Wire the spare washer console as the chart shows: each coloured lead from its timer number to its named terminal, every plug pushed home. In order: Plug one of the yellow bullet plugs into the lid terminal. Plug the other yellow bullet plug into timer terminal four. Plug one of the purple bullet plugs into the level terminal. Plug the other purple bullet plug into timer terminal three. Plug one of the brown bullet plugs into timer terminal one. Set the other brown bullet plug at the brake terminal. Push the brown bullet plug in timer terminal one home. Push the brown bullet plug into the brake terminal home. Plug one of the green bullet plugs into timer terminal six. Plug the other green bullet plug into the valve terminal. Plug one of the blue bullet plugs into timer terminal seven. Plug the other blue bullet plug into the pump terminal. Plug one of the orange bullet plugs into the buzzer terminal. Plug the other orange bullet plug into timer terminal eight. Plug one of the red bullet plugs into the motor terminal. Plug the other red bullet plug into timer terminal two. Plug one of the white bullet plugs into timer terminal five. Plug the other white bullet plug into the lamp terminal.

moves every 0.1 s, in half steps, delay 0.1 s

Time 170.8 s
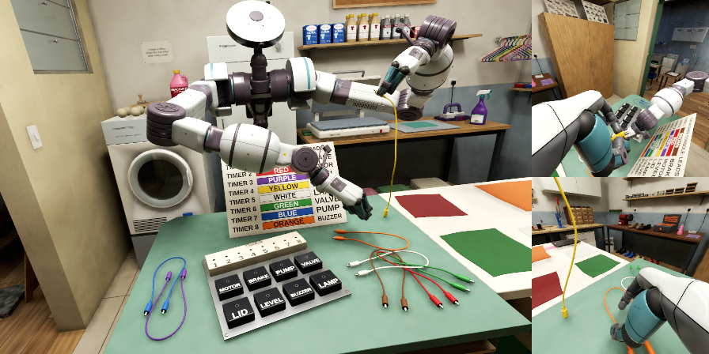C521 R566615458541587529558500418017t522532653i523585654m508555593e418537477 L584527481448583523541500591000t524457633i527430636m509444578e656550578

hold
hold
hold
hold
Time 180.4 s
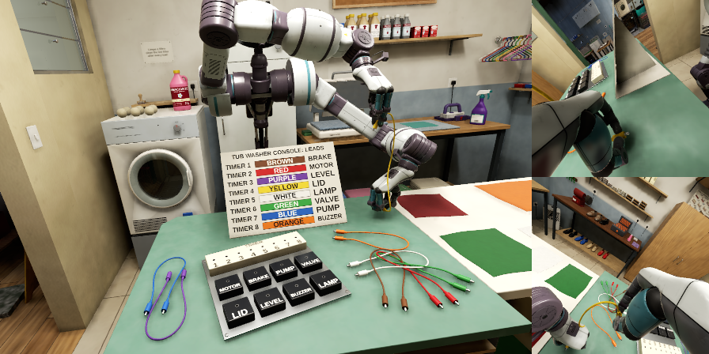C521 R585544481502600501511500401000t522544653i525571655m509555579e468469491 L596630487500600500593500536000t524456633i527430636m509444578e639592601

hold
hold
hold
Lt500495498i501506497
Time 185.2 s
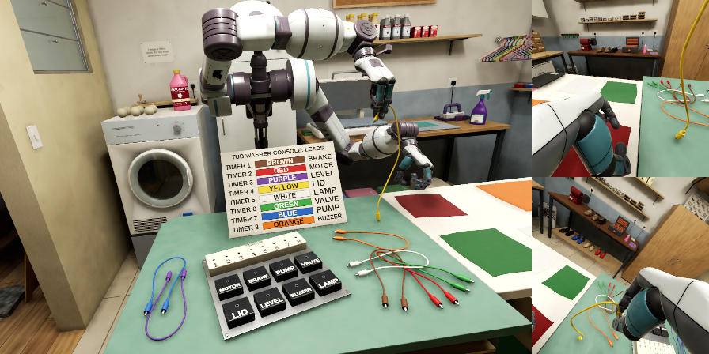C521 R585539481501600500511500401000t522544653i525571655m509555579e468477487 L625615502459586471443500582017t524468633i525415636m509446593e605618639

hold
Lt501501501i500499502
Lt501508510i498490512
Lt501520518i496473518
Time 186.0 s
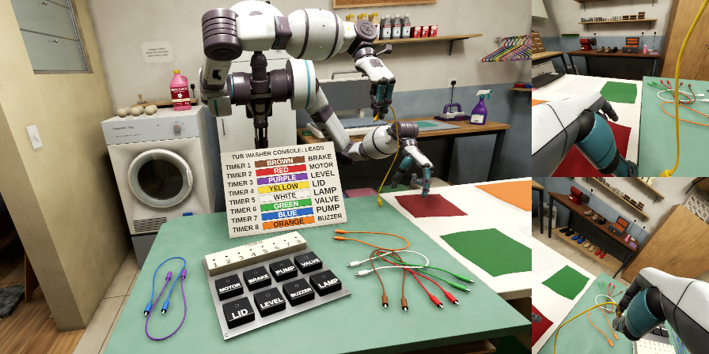C521 R585539481501600500511500401000t522544653i525571655m509555579e468477487 L625615501459586471443500582070t525501654i521377654m509446593e605618639

Lt498505499
hold
hold
hold
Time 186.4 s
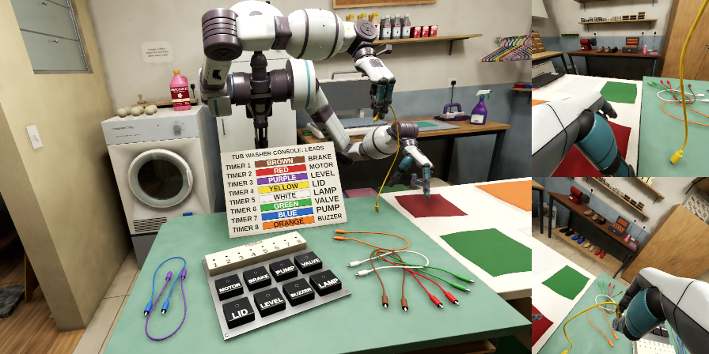C521 R585539481501600500511500401000t522544653i525571655m509555579e468477487 L625615501459586471443500582084t522513652i522372653m509446593e605618639

hold
hold
hold
hold
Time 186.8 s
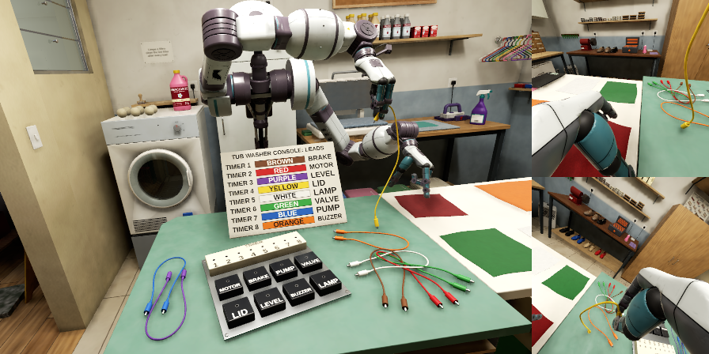C521 R585539481501600500511500401000t522544653i525571655m509555579e468477487 L625615501459586471443500582085t521514652i522372653m509446593e605618639

hold
hold
hold
Rt505519494
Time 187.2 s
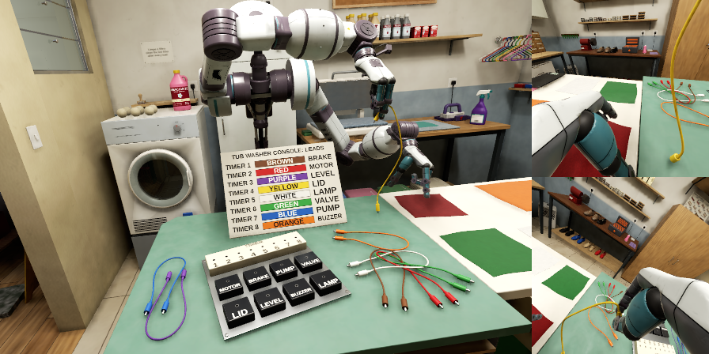C521 R585539481501600500511500401000t522544653i525571655m509555579e468477487 L625615501459586471443500582085t521514652i522372653m509446593e605618639

hold
hold
hold
hold
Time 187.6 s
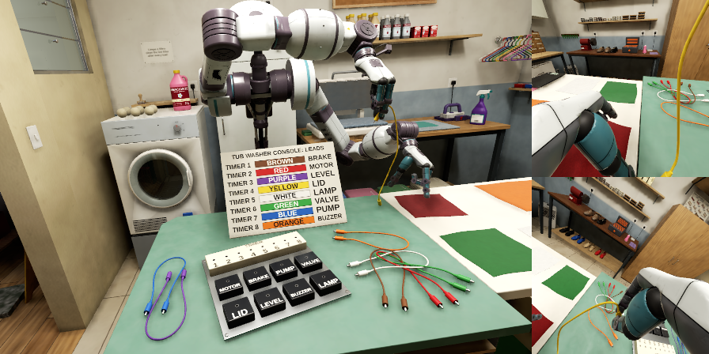C521 R585539481501600500511500401000t524544653i525571655m509555579e468477487 L625615501459586471443500582085t521514652i522372653m509446593e605618639

hold
hold
hold
hold
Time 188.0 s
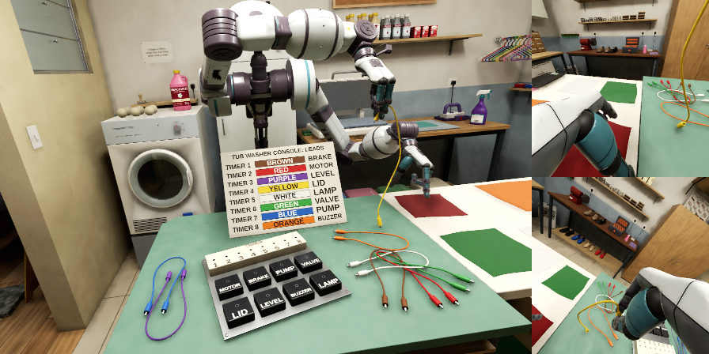C521 R585539481501600500511500401000t524544653i525571655m509555579e468477487 L625615501459586471443500582085t521514652i522372653m509446593e605618639

hold
hold
hold
hold
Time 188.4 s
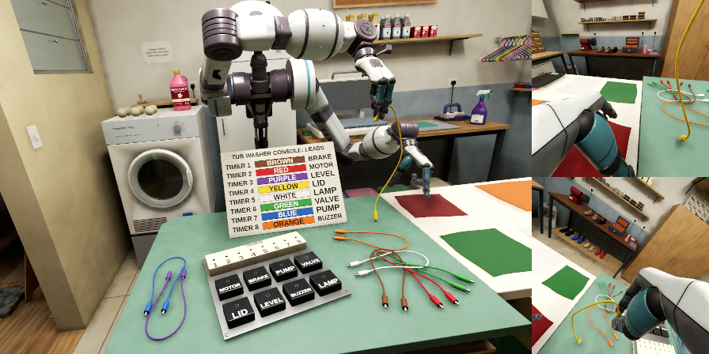C521 R585539481501600500511500401000t524544653i525571655m509555579e468477487 L625615501459586471443500582085t521514652i522372653m509446593e605618639

Rt502519493
hold
hold
hold
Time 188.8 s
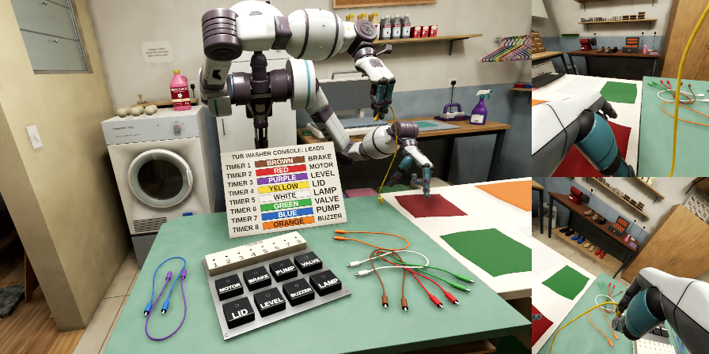C521 R585539481501600500511500401000t523544653i525571655m509555579e468477487 L625615501459586471443500582085t521514652i522372653m509446593e605618639

hold
hold
hold
hold
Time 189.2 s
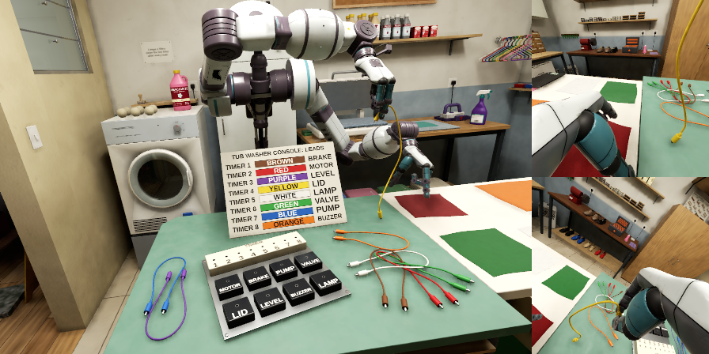C521 R585539481501600500511500401000t523544653i525571655m509555579e468477487 L625615501459586471443500582085t521514652i522372653m509446593e605618639

hold
hold
hold
hold
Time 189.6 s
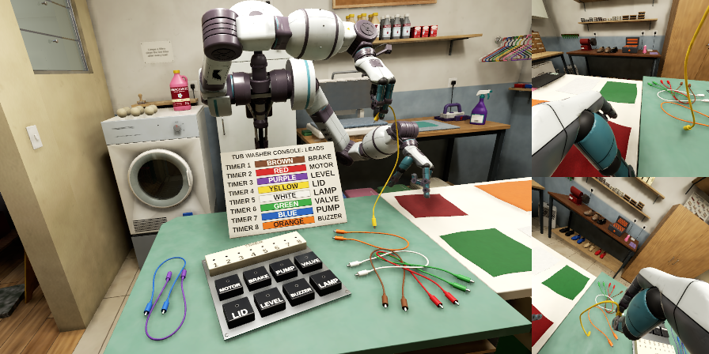C521 R585539481501600500511500401000t523544653i525571655m509555579e468477487 L625615501459586471443500582085t521514652i522372653m509446593e605618639

hold
hold
hold
hold
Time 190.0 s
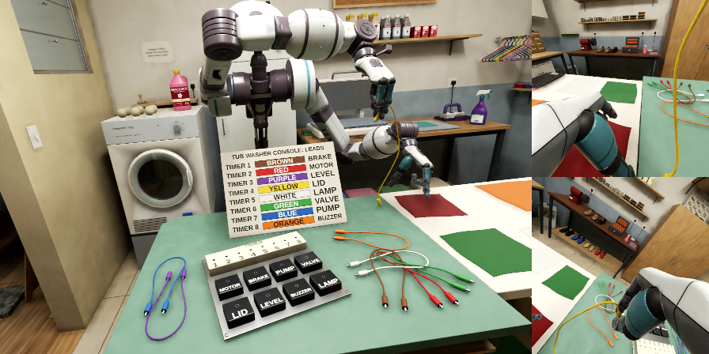C521 R585539481501600500511500401000t523544653i525571655m509555579e468477487 L625615501459586471443500582085t521514652i522372653m509446593e605618639

hold
hold
hold
hold
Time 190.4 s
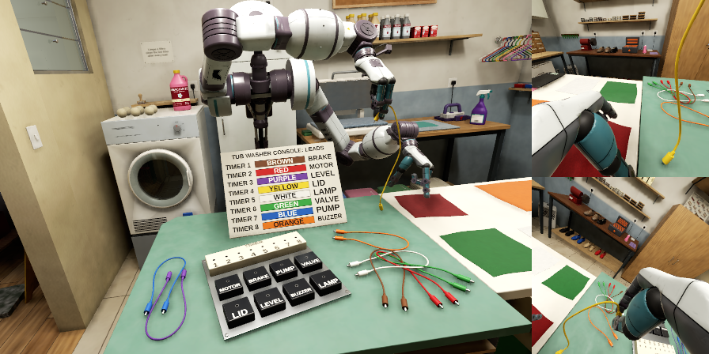C521 R585539481501600500511500401000t523544653i525571655m509555579e468477487 L625615501459586471443500582085t521514652i522372653m509446593e605618639

hold
hold
hold
hold
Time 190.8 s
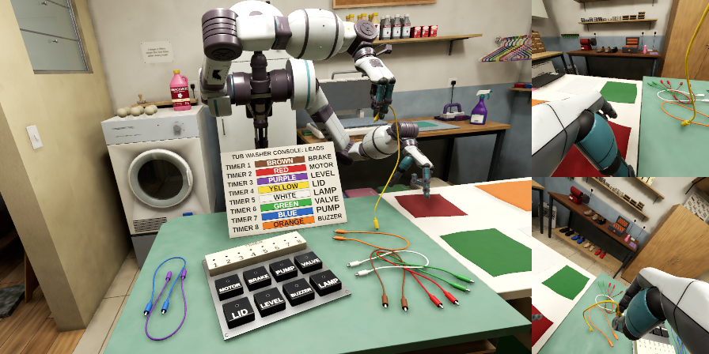C521 R585539481501600500511500401000t523544653i525571655m509555579e468477487 L625615501459586471443500582085t521514652i522372653m509446593e605618639

hold
hold
hold
hold
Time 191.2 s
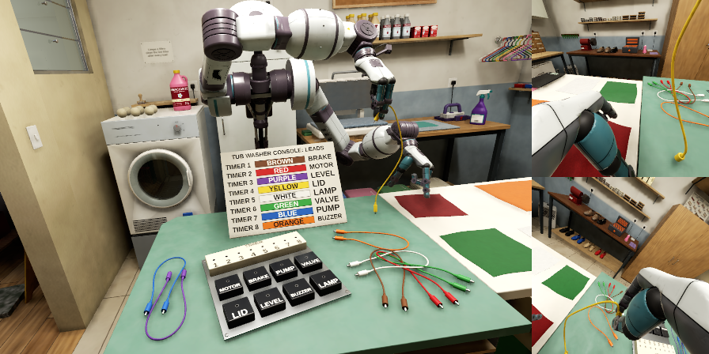C521 R585539481501600500511500401000t523544653i525571655m509555579e468477487 L625615501459586471443500582085t521514652i522372653m509446593e605618639

hold
hold
hold
hold
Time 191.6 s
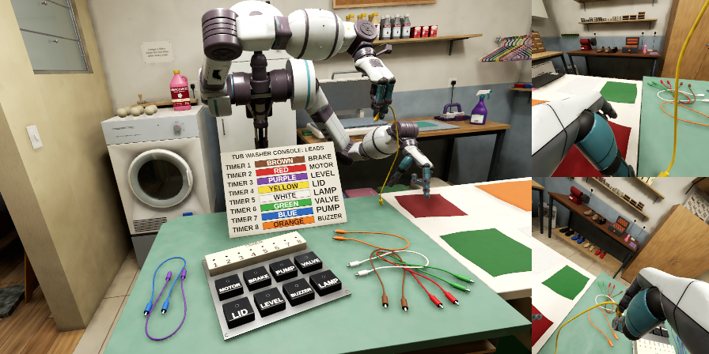C521 R585539481501600500511500401000t523544653i525571655m509555579e468477487 L625615501459586471443500582085t521514652i522372653m509446593e605618639

hold
Rt501519493
hold
hold
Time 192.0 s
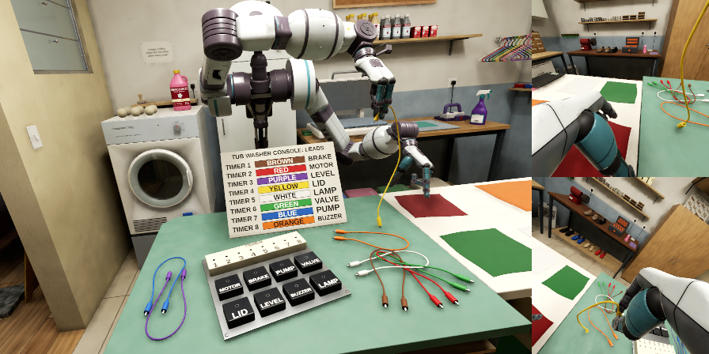C521 R585539481501600500511500401000t523545653i525571655m509555579e468477487 L625615501459586471443500582085t521514652i522372653m509446593e605618639

hold
hold
hold
hold
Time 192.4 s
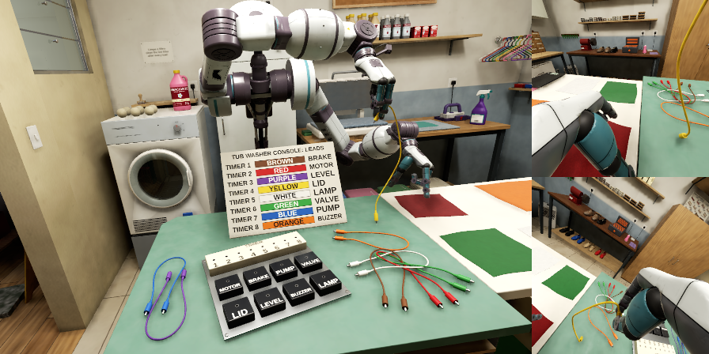C521 R585539481501600500511500401000t522545653i525571655m509555579e468477487 L625615501459586471443500582085t521514652i522372653m509446593e605618639

hold
hold
hold
hold
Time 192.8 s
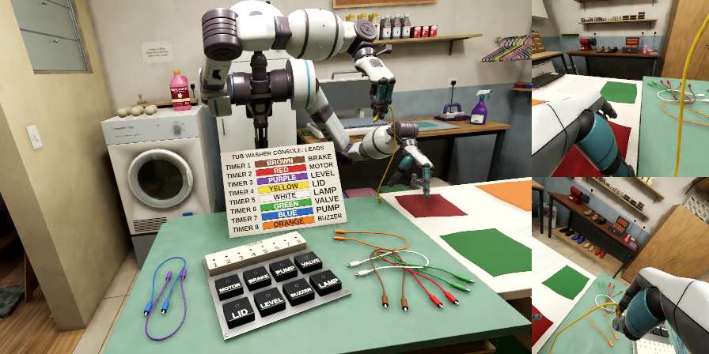C521 R585539481501600500511500401000t522545653i525571655m509555579e468477487 L625615501459586471443500582085t521514652i522372653m509446593e605618639

hold
hold
hold
hold
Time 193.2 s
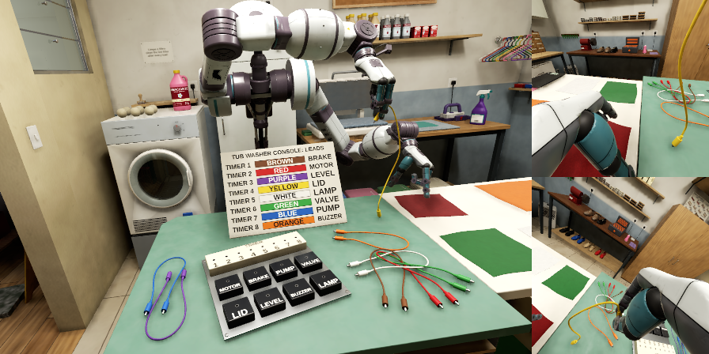C521 R585539481501600500511500401000t522545653i525571655m509555579e468477487 L625615501459586471443500582085t521514652i522372653m509446593e605618639

hold
hold
hold
hold
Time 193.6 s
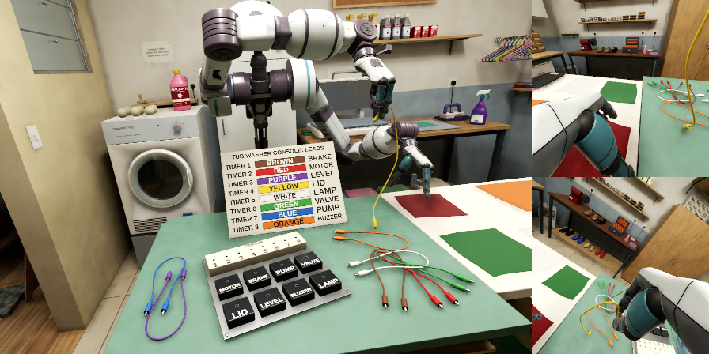C521 R585539481501600500511500401000t522545653i525571655m509555579e468477487 L625615501459586471443500582085t521514652i522372653m509446593e605618639

hold
hold
hold
hold
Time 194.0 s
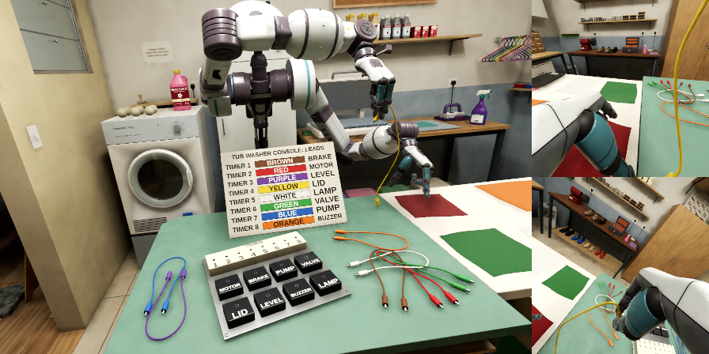C521 R585539481501600500511500401000t522545653i525571655m509555579e468477487 L625615501459586471443500582085t521514652i522372653m509446593e605618639

hold
hold
Rt503518494
hold
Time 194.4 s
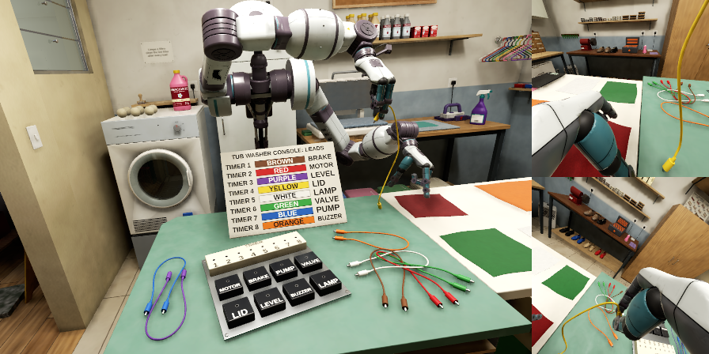C521 R585539481501600500511500401000t522545653i525571655m509555579e468477487 L625615501459586471443500582085t521514652i522372653m509446593e605618639

hold
hold
hold
hold
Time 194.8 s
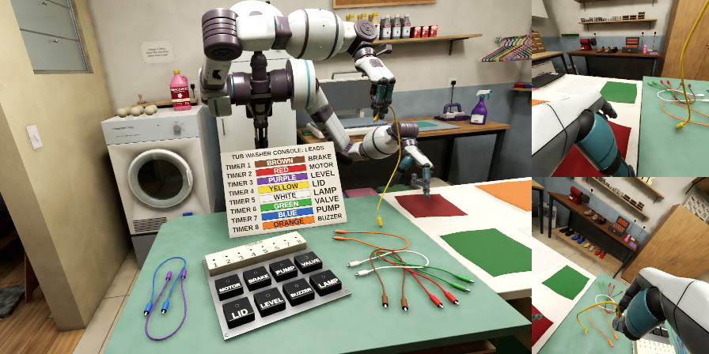C521 R585539481501600500511500401000t522545653i525571655m509555579e468477487 L625615501459586471443500582085t521514652i522372653m509446593e605618639

hold
hold
hold
hold
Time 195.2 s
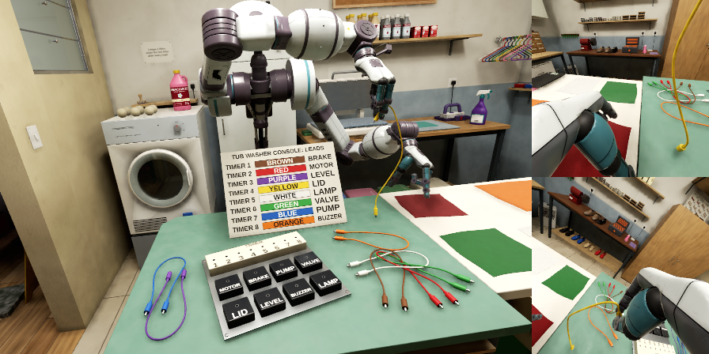C521 R585539481501600500511500401000t522545653i525571655m509555579e468477487 L625615501459586471443500582085t521514652i522372653m509446593e605618639

hold
hold
hold
hold
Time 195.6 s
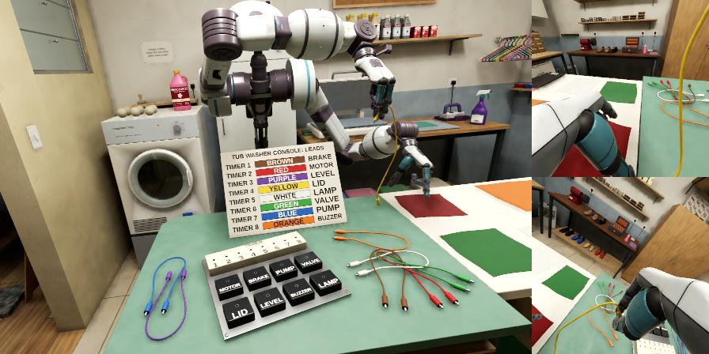C521 R585539481501600500511500401000t522545653i525571655m509555579e468477487 L625615501459586471443500582085t521514652i522372653m509446593e605618639

hold
hold
hold
hold
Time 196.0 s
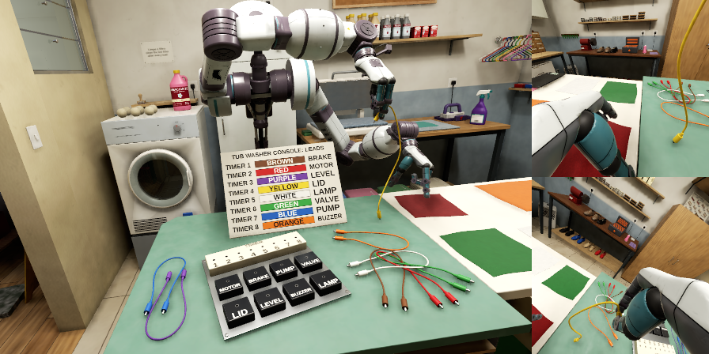C521 R585539481501600500511500401000t522545653i525571655m509555579e468477487 L625615501459586471443500582085t521514652i522372653m509446593e605618639

hold
hold
hold
hold
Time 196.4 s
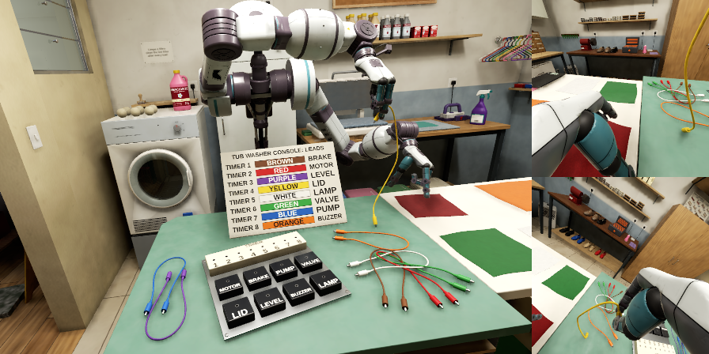C521 R585539481501600500511500401000t522545653i525571655m509555579e468477487 L625615501459586471443500582085t521514652i522372653m509446593e605618639

hold
hold
hold
hold
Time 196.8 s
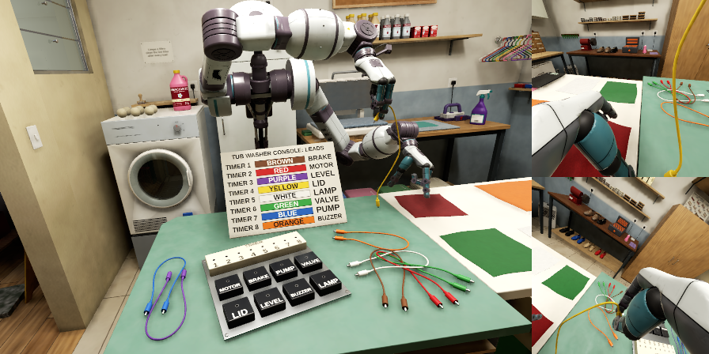C521 R585539481501600500511500401000t522545653i525571655m509555579e468477487 L625615501459586471443500582085t521514652i522372653m509446593e605618639

hold
hold
hold
hold
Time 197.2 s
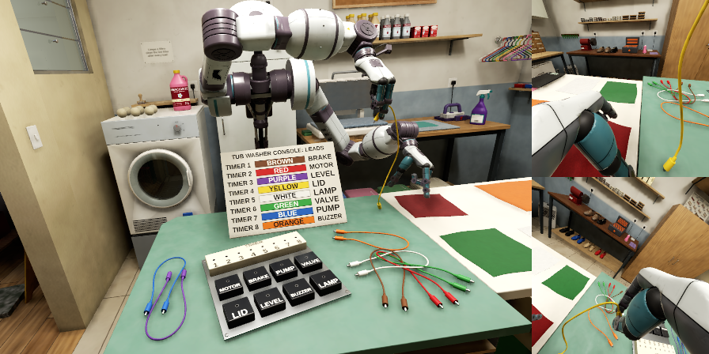C521 R585539481501600500511500401000t522545653i525571655m509555579e468477487 L625615501459586471443500582085t521514652i522372653m509446593e605618639

hold
hold
hold
hold
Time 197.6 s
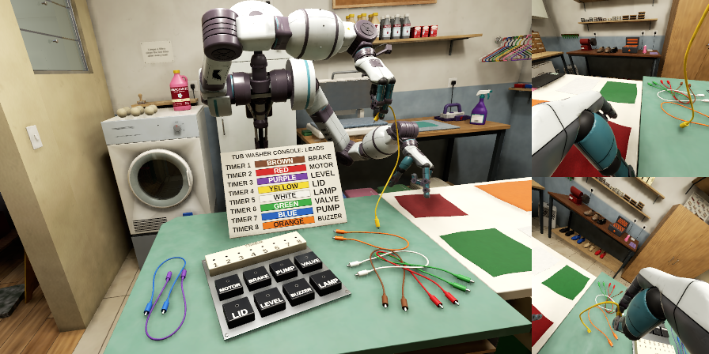C521 R585539481501600500511500401000t522545653i525571655m509555579e468477487 L625615501459586471443500582085t521514652i522372653m509446593e605618639

hold
hold
hold
hold
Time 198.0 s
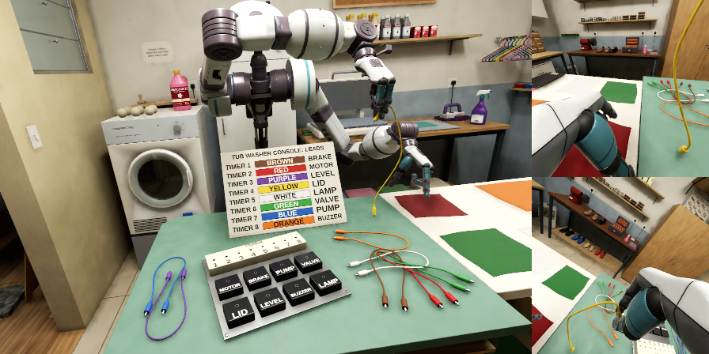C521 R585539481501600500511500401000t522545653i525571655m509555579e468477487 L625615501459586471443500582085t521514652i522372653m509446593e605618639

hold
hold
R500506500
R500512500
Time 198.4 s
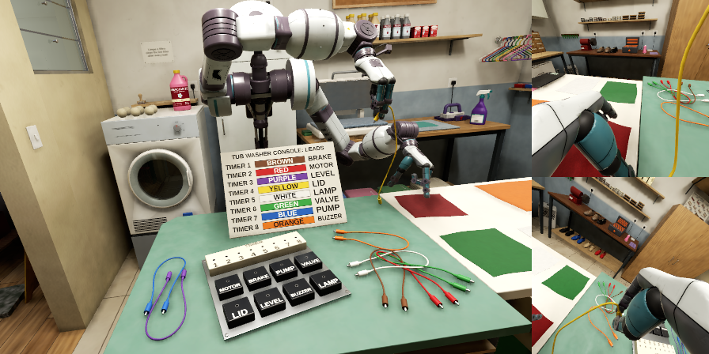C521 R585539481501600500511500401000t522545653i525571655m509555579e468477487 L625615501459586471443500582085t521514652i522372653m509446593e605618639

R500514500
R500514500
R500512500
R500512500
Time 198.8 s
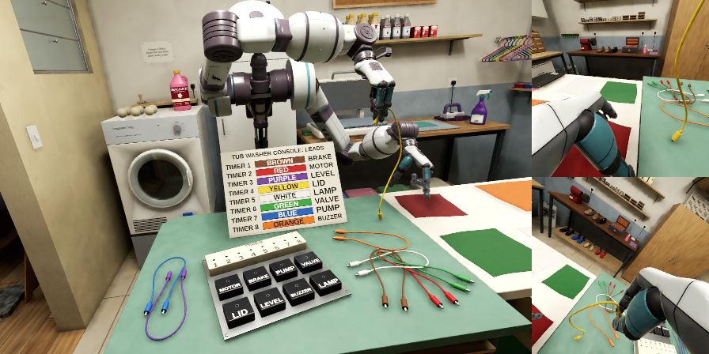C521 R585542481501600500511500401000t522545653i525571655m509555579e468478486 L625615501459586471443500582085t521514652i522372653m509446593e605618639

R500510500
R500508500
hold
hold
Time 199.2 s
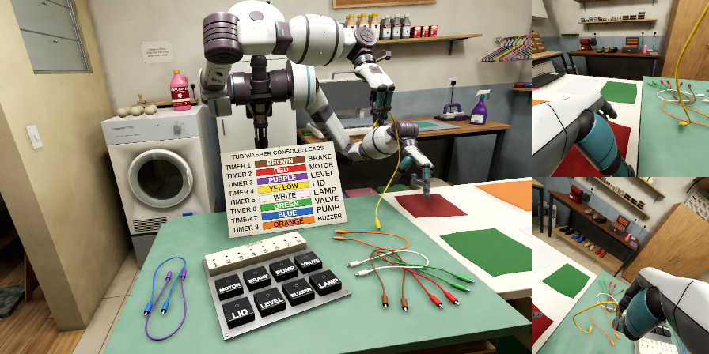C521 R585544481501600500511500401000t522545653i525571655m509555579e468479486 L625615501459586471443500582085t521514652i522372653m509446593e605618639

R500500500
hold
hold
hold
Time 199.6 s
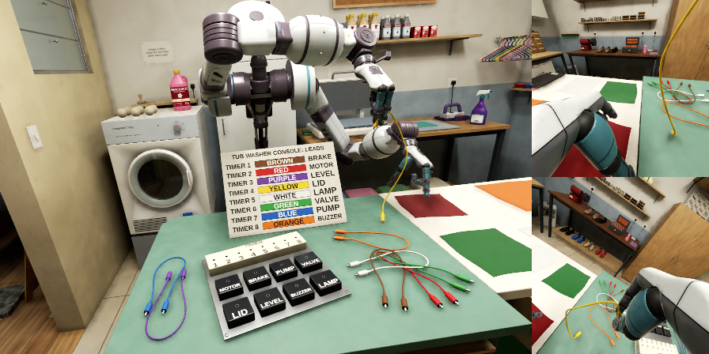C521 R585544481501600500511500401000t522545653i525571655m509555579e468480486 L625615501459586471443500582085t521514652i522372653m509446593e605618639

hold
hold
hold
hold
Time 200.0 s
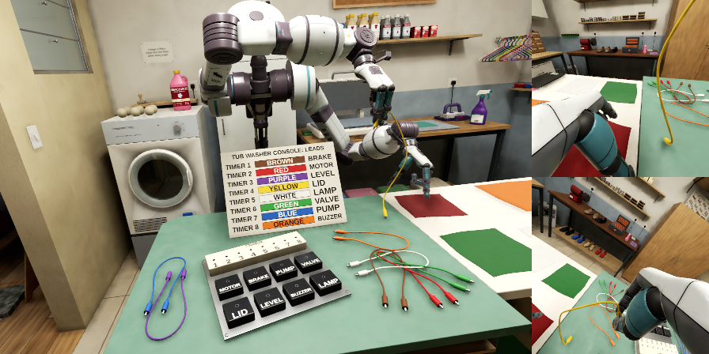C521 R585544481501600500511500401000t522545653i525571655m509555579e468480486 L625615501459586471443500582085t521514652i522372653m509446593e605618639

hold
hold
hold
hold
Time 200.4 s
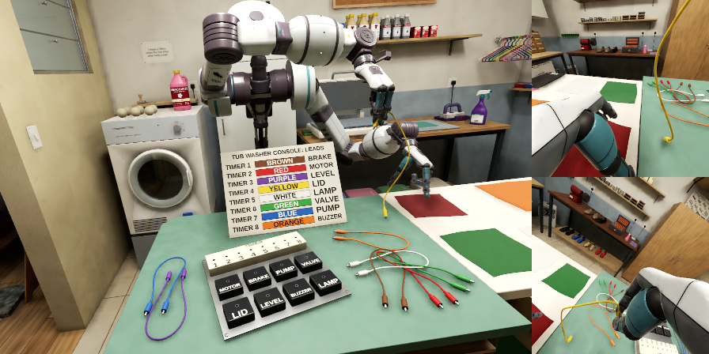C521 R585544481501600500511500401000t522545653i525571655m509555579e468480486 L625615501459586471443500582085t521514652i522372653m509446593e605618639

hold
hold
hold
hold
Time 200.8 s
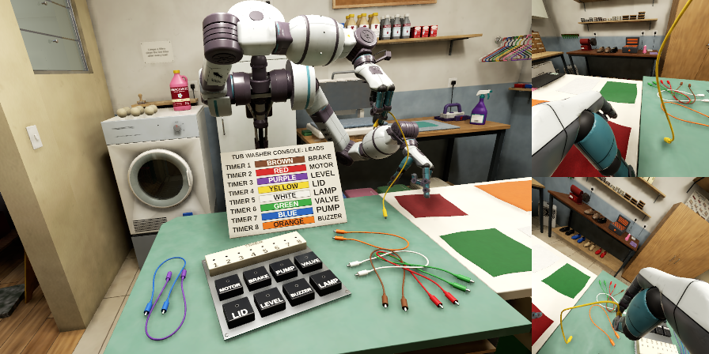C521 R585544481501600500511500401000t522545653i525571655m509555579e468480486 L625615501459586471443500582085t521514652i522372653m509446593e605618639

hold
hold
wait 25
Rt504518494i503480492
hold
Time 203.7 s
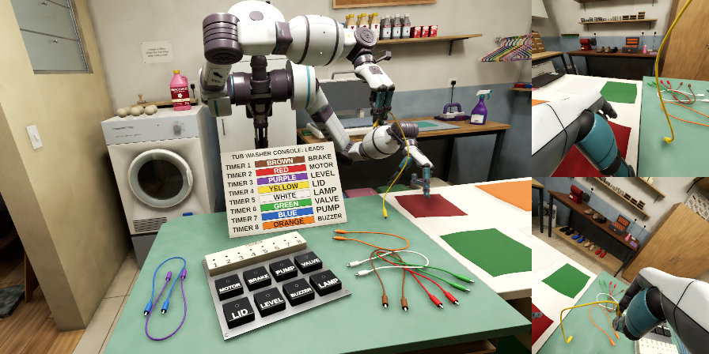C521 R585544481501600500511500401000t522545653i525571655m509555579e468480486 L625615501459586471443500582085t521514652i522372653m509446593e605618639

hold
hold
hold
hold
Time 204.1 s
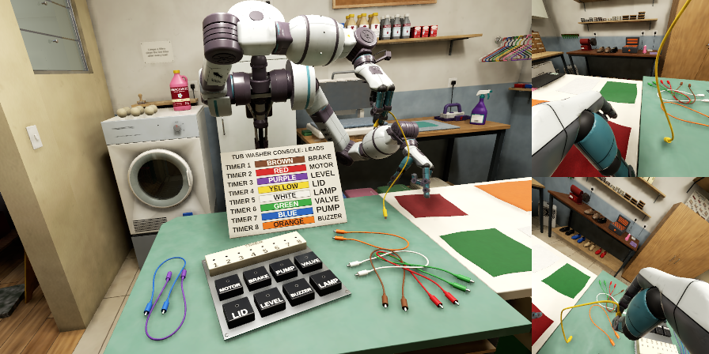C521 R585544481501600500511500401000t523544653i526571655m509555579e468480486 L625615501459586471443500582085t521514652i522372653m509446593e605618639

hold
hold
hold
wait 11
Le525478517
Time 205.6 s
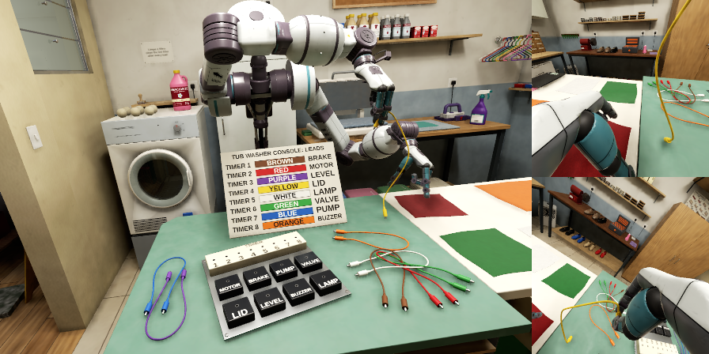C521 R585544481501600500511500401000t523544653i526571655m509555579e468480486 L625615501459586471443500582085t521514652i522372653m509446593e605618639

L500498500e550452535
L502498500e560440541
Le558436537
Le556434535
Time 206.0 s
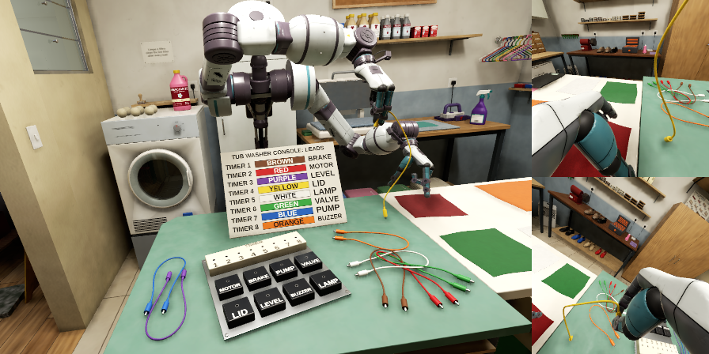C521 R585544481501600500511500401000t523544653i526571655m509555579e468479486 L625615501459587472443500582085t521514652i522372653m509446593e613610644

Le554432531
Le553432527
L502498500e551430523
Le549428519
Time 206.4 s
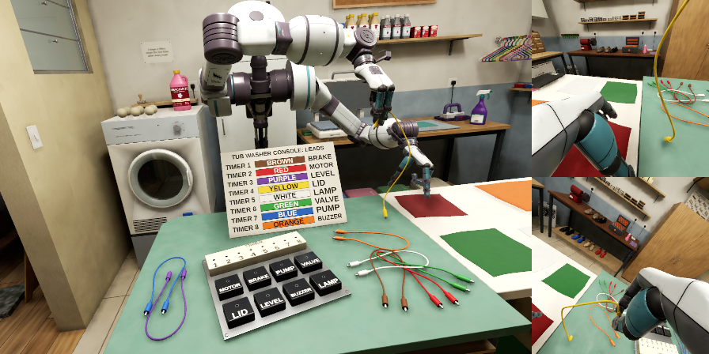C521 R585544481501600501511500401000t523544653i526571655m509555579e468480486 L625615501459587472443499582085t521514652i522372653m509446593e625595651

Le545428514
L500500500e544428510
L500498500498500498500e542426508
Le540424504
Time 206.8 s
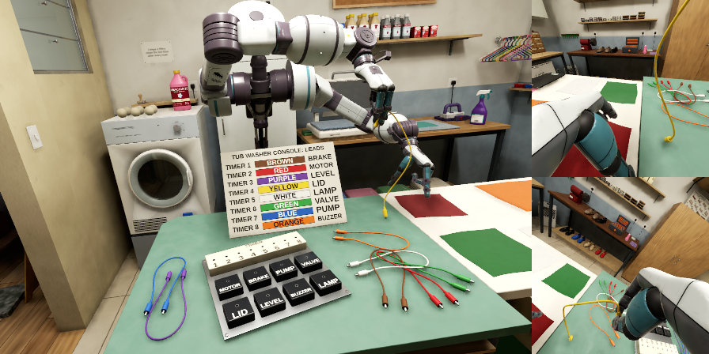C521 R585544481501600500511500401000t523544653i526571655m509555579e468480486 L625615501459586472443500582085t521514652i522372653m509446593e636580654

Le536428500
Le532432496
L500500500e522452495
L500498498e510480497
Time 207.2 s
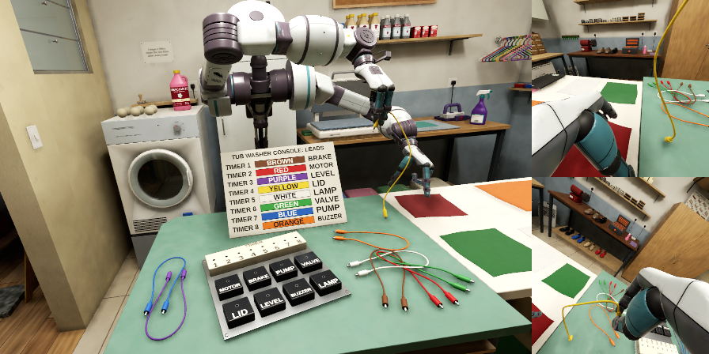C521 R585544481501600500511500401000t523544653i526571655m509555579e468480486 L625615502459587471443500582085t521514652i522372653m509446593e644564654

Le504494498
hold
hold
hold
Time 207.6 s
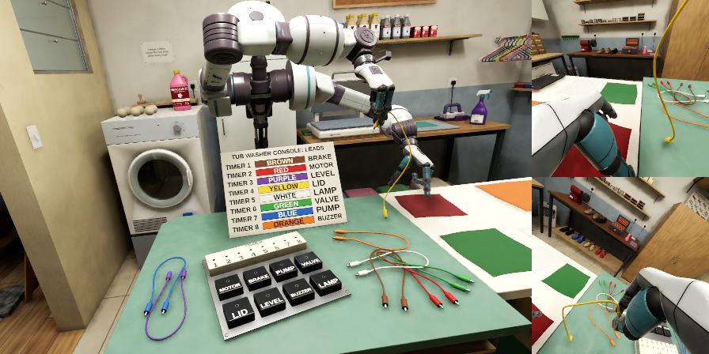C521 R585544481501600500511500401000t523544653i526571655m509555579e468480486 L625615501459587471443500582085t521514652i522372653m509446593e645561654

hold
L498502498498502500500t500492501i500504501
L496504496496504500500t500489501i500507501
L494504494494504500500t500487501i500509501
